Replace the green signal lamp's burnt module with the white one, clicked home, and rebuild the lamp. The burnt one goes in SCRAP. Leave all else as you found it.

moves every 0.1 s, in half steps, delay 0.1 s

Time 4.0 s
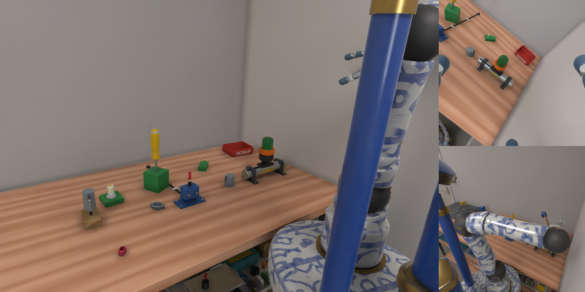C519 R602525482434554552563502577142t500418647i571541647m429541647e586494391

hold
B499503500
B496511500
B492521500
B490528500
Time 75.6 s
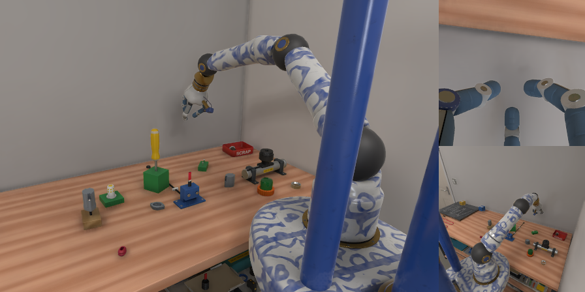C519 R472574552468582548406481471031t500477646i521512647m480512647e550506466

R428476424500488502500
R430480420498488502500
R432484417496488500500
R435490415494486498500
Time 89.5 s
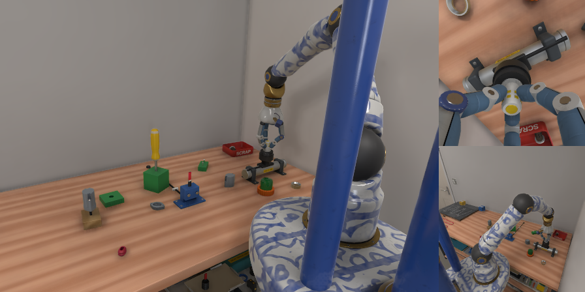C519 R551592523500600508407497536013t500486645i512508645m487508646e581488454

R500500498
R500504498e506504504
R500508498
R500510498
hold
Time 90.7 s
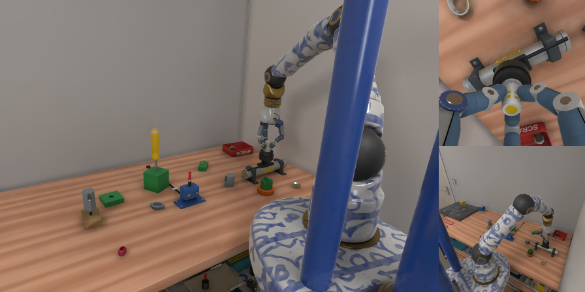C519 R551592523500600508406498535015t500484645i512508645m486508646e582488454

Rt500499500i501500500m500501500
R500502500t500498500i502501500m499501500
Rt500490500i509505500m492504499
R500498500t500485500i516508500m485508499
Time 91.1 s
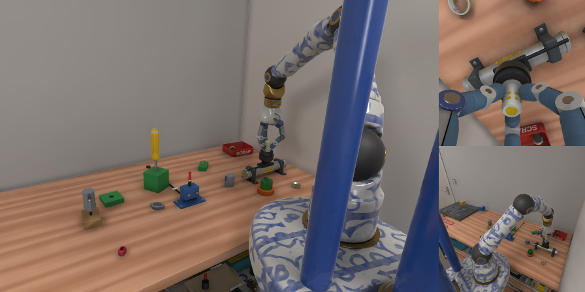C519 R551592523500600508406497534020t500482646i514509646m484510647e582488454

R500484498t500486501i514507501m487507500
R500468498
R502452500t500496501
R504444500
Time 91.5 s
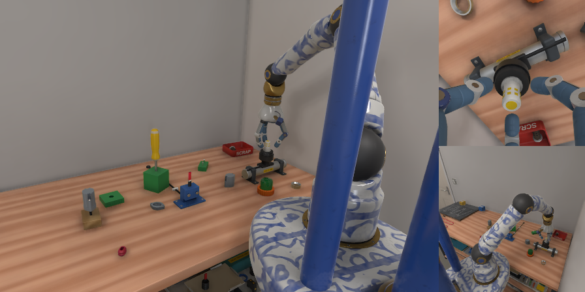C519 R551589522500600508406498534051t500467646i529517646m471517646e582487453

R514458495498500500500
R528482493
R546514490496500500500
R559536483
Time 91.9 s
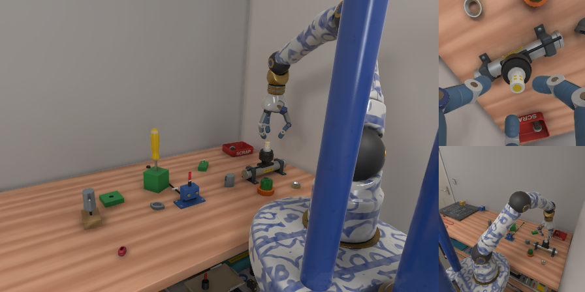C519 R554581522500600507406498534053t500465647i530517647m470518646e583484449

R565556473496500500500
R564566463496500498500
R557572449496500498500
R549572439496500500500
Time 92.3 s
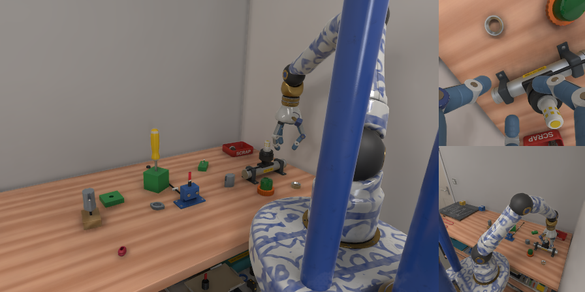C519 R567592516500600504406499534053t500465647i530517647m470518646e589485448

R535564440496500500500
R525556451496500500500
R516548467
R509536481498500498500
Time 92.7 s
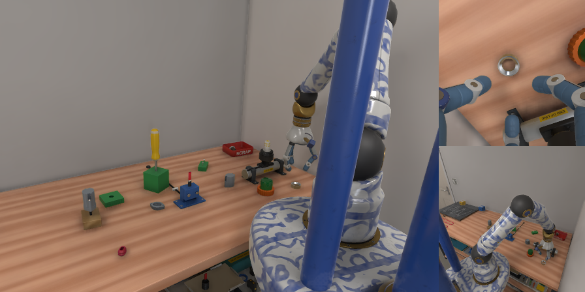C519 R575606504500600502406499534053t500465647i530517647m470518646e592485448

R504518494
R500504498
hold
R500500500
R500502500
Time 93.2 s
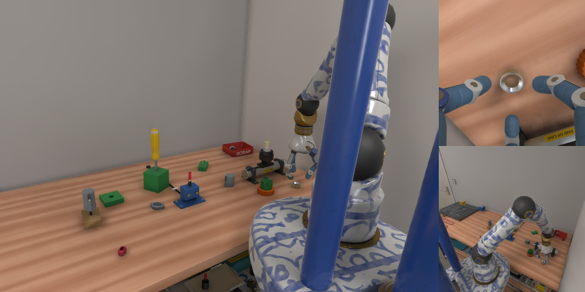C519 R576610501501600501406500534053t500465647i530517647m470518646e592486449

R500512500
R500524500
R500532502498500502500
R500534500
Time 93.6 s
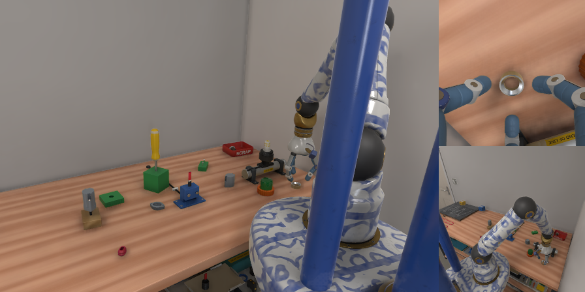C519 R576613501501600501406500534053t500465647i530517647m470518646e592488451

R502532500e509520520
R500528500
R500516500
hold
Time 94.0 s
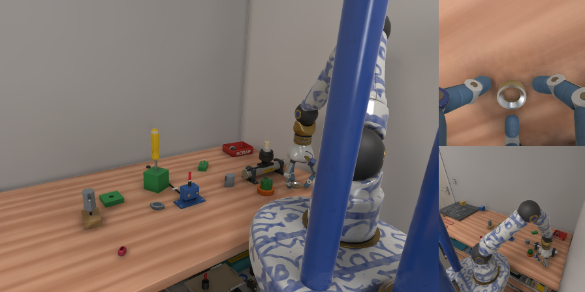C519 R576620501500600500406500534053t500465647i530517647m470518646e594492455

R500500498
hold
R500500500t500503500i498499500m502499500
R500500500500496500500t500509500i493496500m506496500
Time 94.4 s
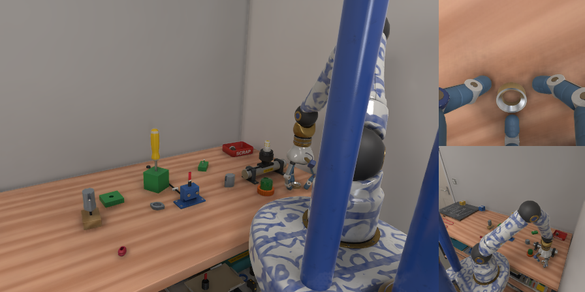C519 R576621501500600500406500534053t500465647i530517647m470518646e594492456

R500502502t500512500i490494500m509494500
Rt500513500i490494500m510494500
R500502502500498500500t500506500i491494500m510494500
Rt500506500i495497500m504498500
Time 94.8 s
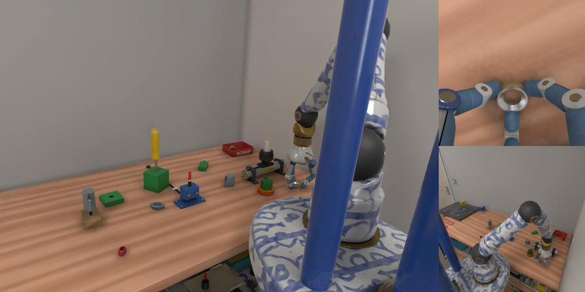C519 R576620501500600500405500532031t500478647i521512647m478512647e594492456

R498504500t500505497i494497497m505497497
Rt500511495i488494494m511494494
Rt500514493i483491490m516491491
Ri483491491
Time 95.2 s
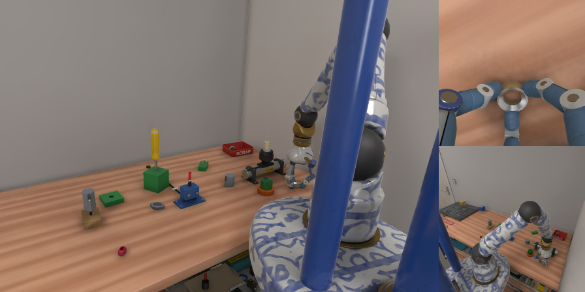C519 R576621501500600500405500531029t500479646i520511646m480512646e594492456

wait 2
R500500502
R500486502
R500466500
R500442498
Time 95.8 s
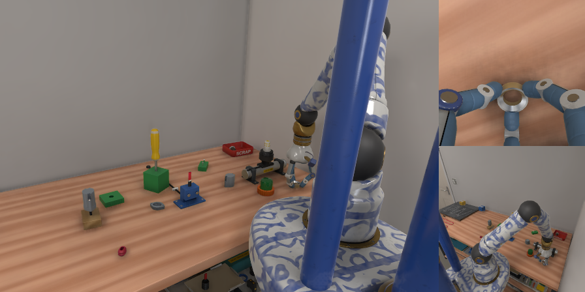C519 R576619502500600500405500531028t500479646i519511646m480512646e594492455

R498424500
R496408504
R492398508500498500500
R487396513500496500500
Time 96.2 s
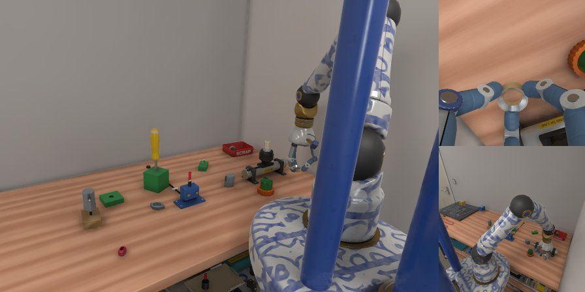C519 R575602502500600500405500531028t500479646i519511646m480512646e593484446

R477398519498492500500
R464410530498490500500
R450426543500486500500
R435456554500482502500
